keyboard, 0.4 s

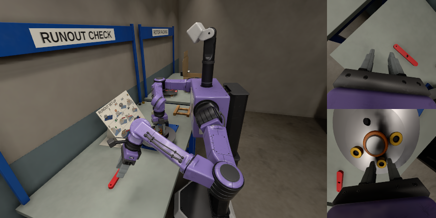R -45 580 866, 0 100 0, 95 0 31, 34. L -203 514 491, -48 87 -14, -29 0 96, 40. Base. Camera 1551, -2 43 90, 100 4 0

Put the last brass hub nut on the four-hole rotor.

R> a3 r26 w14 q1 z12
